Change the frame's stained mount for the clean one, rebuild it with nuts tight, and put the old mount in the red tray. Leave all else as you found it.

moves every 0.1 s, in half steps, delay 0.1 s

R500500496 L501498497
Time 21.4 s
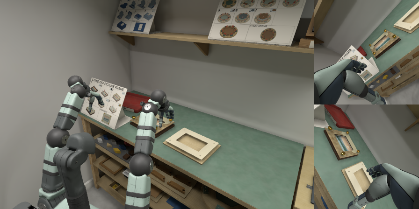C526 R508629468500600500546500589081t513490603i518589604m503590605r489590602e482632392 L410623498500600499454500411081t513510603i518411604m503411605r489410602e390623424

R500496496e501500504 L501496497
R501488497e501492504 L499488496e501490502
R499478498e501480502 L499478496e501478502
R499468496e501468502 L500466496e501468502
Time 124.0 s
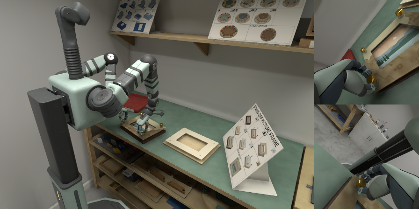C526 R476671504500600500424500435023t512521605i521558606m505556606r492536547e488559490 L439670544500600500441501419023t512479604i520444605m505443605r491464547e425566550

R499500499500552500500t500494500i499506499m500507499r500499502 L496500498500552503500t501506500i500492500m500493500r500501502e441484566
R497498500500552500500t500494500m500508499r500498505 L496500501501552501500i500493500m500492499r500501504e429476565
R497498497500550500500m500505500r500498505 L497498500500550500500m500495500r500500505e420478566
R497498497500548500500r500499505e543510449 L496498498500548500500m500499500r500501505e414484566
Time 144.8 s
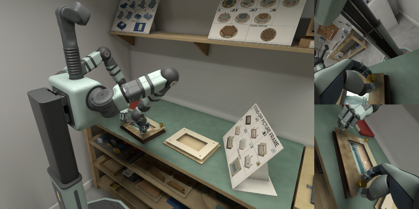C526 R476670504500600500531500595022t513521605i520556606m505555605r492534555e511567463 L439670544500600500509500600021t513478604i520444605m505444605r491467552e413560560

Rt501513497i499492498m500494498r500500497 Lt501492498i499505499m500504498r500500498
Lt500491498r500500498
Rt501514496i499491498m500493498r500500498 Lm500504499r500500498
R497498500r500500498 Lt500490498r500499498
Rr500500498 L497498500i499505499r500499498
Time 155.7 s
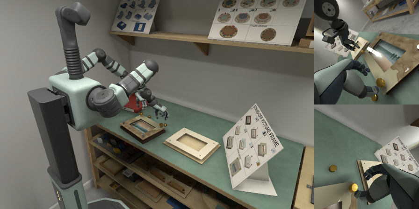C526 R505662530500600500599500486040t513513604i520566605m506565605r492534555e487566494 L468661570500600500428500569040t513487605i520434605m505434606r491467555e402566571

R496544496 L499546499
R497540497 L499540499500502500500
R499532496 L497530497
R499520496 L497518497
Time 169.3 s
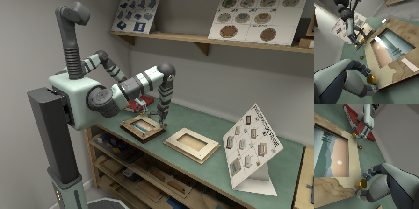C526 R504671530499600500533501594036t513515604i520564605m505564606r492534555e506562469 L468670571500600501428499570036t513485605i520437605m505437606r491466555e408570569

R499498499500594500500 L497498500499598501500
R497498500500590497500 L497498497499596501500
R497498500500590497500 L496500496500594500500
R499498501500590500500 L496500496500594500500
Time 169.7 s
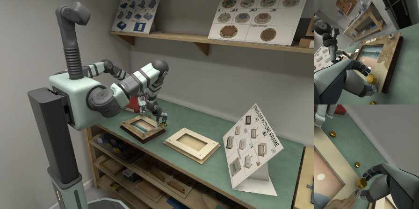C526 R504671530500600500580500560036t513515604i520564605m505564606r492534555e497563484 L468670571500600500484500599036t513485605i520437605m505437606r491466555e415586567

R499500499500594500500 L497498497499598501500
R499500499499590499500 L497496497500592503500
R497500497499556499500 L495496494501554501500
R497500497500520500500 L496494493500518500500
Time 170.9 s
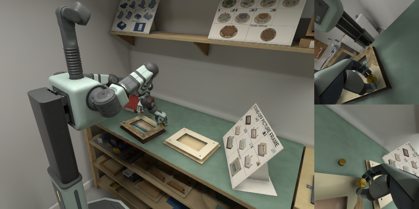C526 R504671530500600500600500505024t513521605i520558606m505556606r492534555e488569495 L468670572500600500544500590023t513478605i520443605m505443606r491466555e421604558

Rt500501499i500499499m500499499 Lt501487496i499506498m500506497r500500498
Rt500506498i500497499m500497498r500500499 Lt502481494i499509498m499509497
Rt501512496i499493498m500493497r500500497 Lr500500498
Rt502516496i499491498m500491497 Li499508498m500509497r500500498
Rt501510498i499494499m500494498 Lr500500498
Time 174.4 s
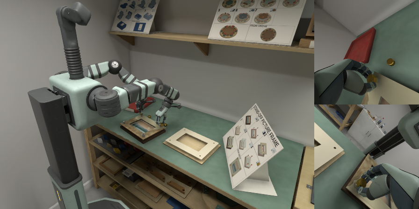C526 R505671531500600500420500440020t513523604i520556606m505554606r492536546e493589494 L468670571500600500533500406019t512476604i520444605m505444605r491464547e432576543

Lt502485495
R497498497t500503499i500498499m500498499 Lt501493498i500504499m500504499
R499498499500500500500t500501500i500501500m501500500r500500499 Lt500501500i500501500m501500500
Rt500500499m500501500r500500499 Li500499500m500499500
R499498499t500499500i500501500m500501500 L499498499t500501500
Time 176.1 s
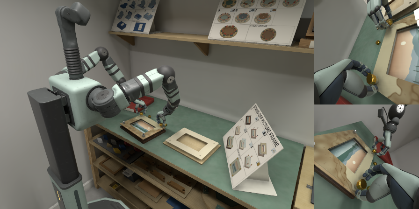C526 R504671531500600499467501594036t513515604i520563605m505564605r492534555e508565468 L467670571500600500400499505036t513485604i520436606m505436605r491466555e406563567

R501498499500600500500 L499498501500608500500
R500498500500600500500 L499500501497606500500
R497500500501598499500e477494540 L497500500499602501500
R499498501501592499500 L497500500500596500500
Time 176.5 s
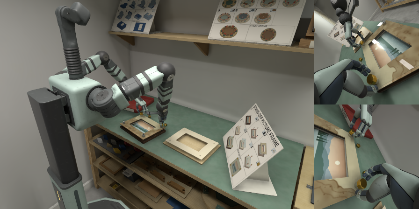C526 R505671530499600499531501595036t513515604i520563605m505564605r492534555e505562471 L468670571500600500427500568036t513485604i520436606m505436605r491466555e410573568

R497498500500590500500 L497498497500594500500
R497500500499590499500 L497498497499594501500
R499500501499592499500 L497498497499594501500
R499500501499596499500 L496500498501596501500e534606460
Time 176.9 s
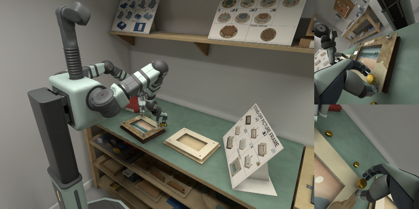C526 R505671530499600500584501555036t513515604i520563605m505564605r492534555e495564487 L468670572500600500490500599036t513485604i520436606m505436605r491466555e416592565

R499500499499594499500 L496498498501596501500
R496500496500564500500 L497494494499564501500
R496500496500526500500 L498494491499524501500
hold
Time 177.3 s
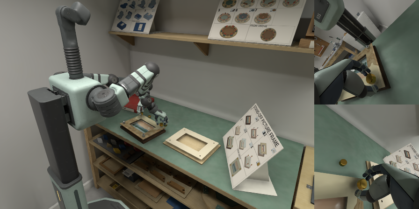C526 R505671530500600500600500504036t513515604i520563605m505564605r492534555e488569495 L468670572500600499544500590036t513485604i520436606m505436605r491466555e421605557

hold
hold
hold
L493496495
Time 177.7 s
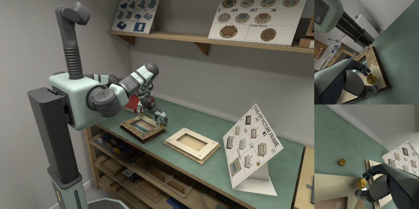C526 R504671530500600500600500503036t513515604i520563605m505564605r492534555e488570495 L468670572500600500544500590036t513485604i520436606m505436605r491466555e422605557

L492496494
hold
hold
hold
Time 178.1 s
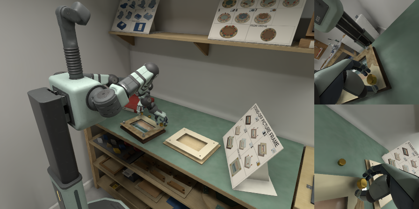C526 R504671530500600500600500503036t513515604i520563605m505564605r492534555e488570495 L467670572500600500544500590036t513485604i520436606m505436605r491466555e421604558

Rt500503500i500498500m500497500 Lt500497500i500504500m500503500
Rt500505500i500496500m500494500 Lt500495500i500506500m500506500
Rm500495500 Li500506500m500504500
R499498499t500504500i500496500m500495500 Lt500496500i500506500m500504500
Rt500504500i500496500m500495500 Lt500496500m500504500
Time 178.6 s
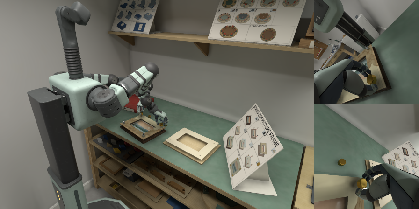C526 R504671530500600500600500503027t513519604i520560605m505559605r492534555e488569495 L467670572500600500544500590027t513481604i520442606m505441605r491466555e421604558

Lt500496500m500504500
R499498499t500504500i500496500m500501500 Lt500499500m500499500
Rt500503499i499499500m500498499 Lt500495498i500505498m500501499r500500499
Rt500509498i499497499m500495498r500500498 Lt501489497i499508498m500505498r500500497
Lt501488497i499508498
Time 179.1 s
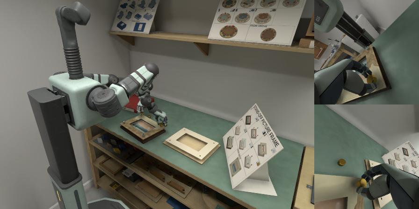C526 R505671530500600500600500503022t513523604i520557605m505557605r492534555e488569495 L467670572500600500544500590021t513478604i520445605m505443605r491466555e421604558

Rt501509498i499496499m500494498r500500497 L494496497
Rt501510497i499495499 Li499508498r500500498
Rt501511497i499494499m499493498r500500498 Lt501489497m500505499r500500498
Rr500500498 Lt501488497i499509498r500500498
Rr500500498
R499498499 Lr500499498
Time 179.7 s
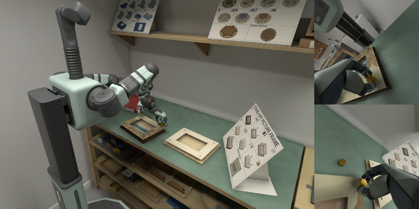C526 R505671530500600500600500503019t513524604i520556605m505555605r492534551e488569495 L467670572500600500544500590020t513477604i520445606m505444605r491466551e421604558

R499498499500482500500r500500498 L494498497501480499500t501487497i498509497m500506498
R500498500500444500500 L494498497503440500500r500499498
R500498500500414500500 L494498497501410499500r500499498e464422550
R499496499501406499500t501513496i500494498r500501499 L497498497500402500500t503486496
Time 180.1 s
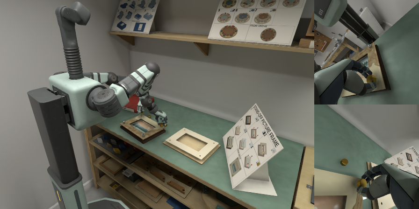C526 R505671531500600499595501530019t513523604i519556605m504555605r492534549e493565489 L467670572500600501517499599019t512477604i520446606m505444605r491465548e417594564

R499496499501408499500m501494498r500501499e558482422 L497498497500402500500
R499498501500410500500t500514496m501493498 L499498499499402499500t504487496i499507498r500499499
R499496501501410501500t500515495i499493498r500501499 L497498500500404497500
R497496503501406501500t501517495m500492497 L497498500501402499500
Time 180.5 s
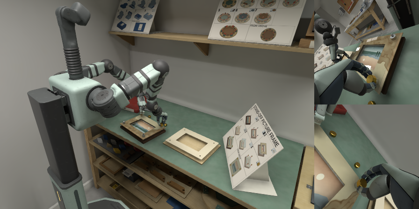C526 R505671530500600499555501583019t513523604i520555605m505555605r492535548e504562473 L467670571500600500447500585019t512477604i520446605m505444605r491464547e412575567

R497496503500402500500 L497498500501398499500
R496496501501398499500r500501499 L496498501501396499500
R496496501501398501500 L496498501501396499500e489458491
R496496501501400501500 L497498500501396499500i498509497
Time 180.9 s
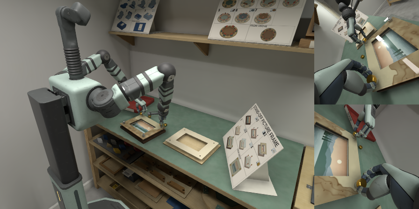C526 R505671531500600500477500597019t513523604i520555605m505555605r492536547e508564468 L467670571499600500401499514019t513477604i521446606m505444605r491463547e409562565

R494496500500400500500 L496498501501396499500
R494496500500402500500 L497498500501398499500
R494496500500404500500 L497498500501400499500t502485495i498510497m499507497
R494496497500404500500 L496498498501398499500t502484495
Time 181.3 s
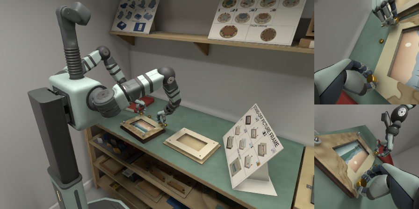C526 R505671531500600500417500556019t513523604i520555605m505555605r492536546e506571476 L467670571500600500418500442019t513477604i520446605m505444605r491463547e415559557

R494498497499402499500 L496498498501394499500
R494498497499402499500 L497496497501394499500i498511497m500507497e553546457
R494496497499402499500 L496496498501394499500
R496496496499404499500 L494498497500394500500
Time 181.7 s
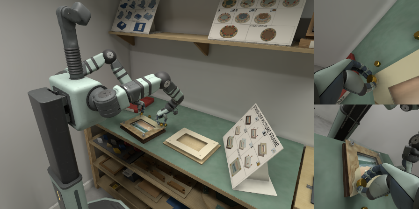C526 R505671531500600501400500495019t513524604i520555605m505555605r492536546e499582487 L468670571500600500473500404019t513476604i520446606m505444605r491463547e426566547

R496498496499408499500 L495496494500398500500
R496498496499440499500 L495496494500432500500
R496496496499476499500
R496496496500496500500 L496496496500496500500t502486496i499510497
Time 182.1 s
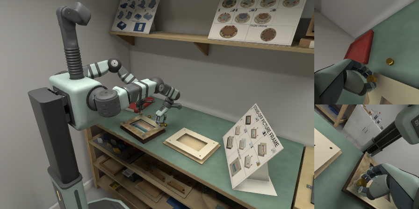C526 R505671531500600500417500444019t513524604i520556605m505555605r492536546e494588494 L467670571500600500531500405019t513476604i520445606m505444605r491463547e432575542

hold
hold
Lm500507498
Rt500516495 L497498497t502488497m500506498
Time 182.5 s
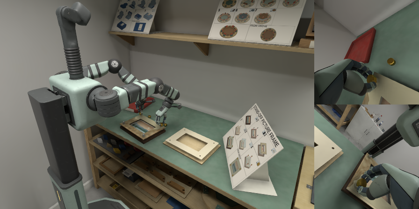C526 R505671531500600500417500444019t513524604i520556605m505555605r492536546e494589493 L467670571500600501532500405019t513476604i521445606m505444605r491463547e432575541

Rt500508498i499496499m500496499 Lt501494499i499505499m500503499
R496498498t501500500i500501500m500500501 L494498497t499500500i500499500m500500499
R497498500t500499500m500501500 Lt500501500
Ri500501500 Lm500499500
R497498497500526500500t500499500m500501499 L497500500500528500500t500501500i499500500
R497498497500566500500t500498500i500501500 L497500503499570501500t500502500i499500500m500499500e473466536
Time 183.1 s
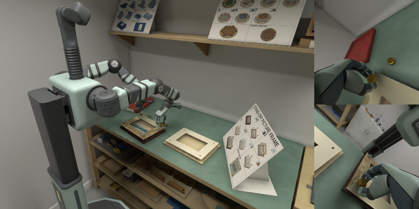C526 R505671531500600500413500450023t513522604i521558605m505557605r492536546e495589492 L467670571500600500524500403023t513478604i521443606m505442605r491463547e431573542

R497498497500590500500t500494500i500505500m500506500r500500501 L496498501499596501500t500505500i500495499m500495500r500500501e457460556
R496496498500598500500t499494500i500507500m500507500r500499504 L497498500500604500500t500508500i500492499m500493500r500501504
R496496498500598500500i499505500r500497505 L497498500500604500500t500506500i500494499m500495500r500501504
R497496500500594500500i499501500m500502500r500498506e532452443 L496498501500602500500t500503500m500498500r500501504
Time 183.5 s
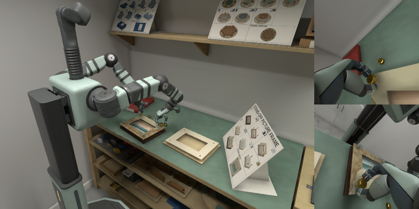C526 R505671531500600500400500509034t513517604i521563605m505563605r492535549e502578483 L467670571499600500460500408034t513484604i520437605m505437605r491464549e421564553

R497498500501592499500r500499505 L497500503499600499500r500501504
R497498500501592499500t500499500 L497500503497600500500r500501504
R497498500501594501500r500500502 L497498503499600501500r500501503
R499498499501596501500 L497498503500602500500r500501502
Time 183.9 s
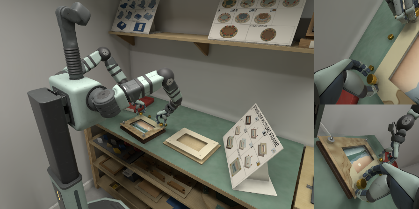C526 R505671531500600499430501571035t513516604i520563605m505564605r492534555e507568471 L466670571499600500409499459037t513485604i520436605m505436605r491465554e408560564

R500498497501598499500 L500498503499606499500e472528534
R500498500501598499500 L499498501497608500500
R500498500500598500500 L497498503499606501500
R500498500500598500500 L497500500499606501500
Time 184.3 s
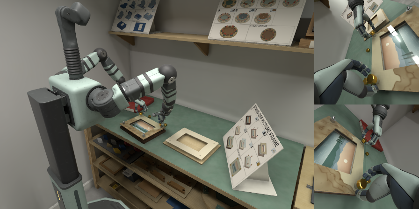C526 R505671531499600499505501600036t513515604i520563605m505564605r492534555e508564467 L467669571500600501410499544037t513485604i520436605m505436605r491466555e406566569

R499500499501596499500 L499500499499604501500
R497500500501594499500 L499500499499598501500
R497498500500590500500 L496498498499596501500
R499498501499590499500 L496498498499594501500
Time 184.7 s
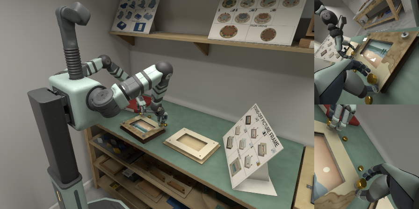C526 R505671531499600500562500578036t513515604i520563605m505564605r492534555e501562478 L467670571500600501457499590037t513485604i520436605m505436605r491466555e413580568

R499498501499592499500 L497498497500594500500
R497500500499596499500 L497498497500598500500e537598463
R499500499500592500500 L497498497500594500500
R497500497500558500500 L497496494499558501500
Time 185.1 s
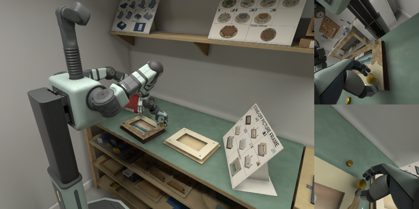C526 R505671531500600500598500522036t513515604i520563605m505564605r492534555e490568493 L467670572501600500528499596037t513485604i520436605m505436605r491466555e420599561

R499500496499522499500 L496496493500520503500
hold
hold
R497498500500500500500t500502500i500499500m500498500 Lt500498500i500501500m500501500
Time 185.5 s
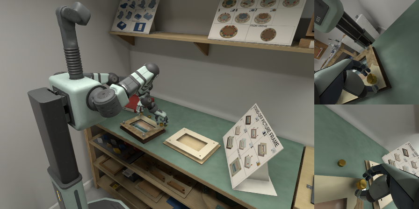C526 R505671531500600500600500504036t513515604i520563605m505564605r492534555e488570495 L467670572500600500544500590037t513485604i520436605m505436605r491466555e421602559

Rt500505500i500496500m500495500 Lt500495500i500505500m500504500
R497500497i500496500m500495500 L496498496i500508500m500508500
Rt500504500i500496500m500495500 Lt500496500i500504500m500504500
Rt500504500i500496500m500495500 Lt500496500i500504500m500504500
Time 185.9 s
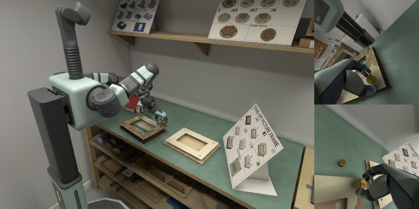C526 R505671531500600500600500504027t513519604i520560605m505559605r492534555e488570495 L467670572500600500544500590027t513481604i520442605m505441605r491466555e421602559

Rt500504500i500496500m500496500 Li500504500m500504500
Rt499500500i500501500m500499500 Lt500496500
Rt500506498i500498499m500497498r500500499 Lt500499500i499501500m501500500
Rt501513496i499494498m500494497r500500497 Lt500493498i499503499m500503499r500500499
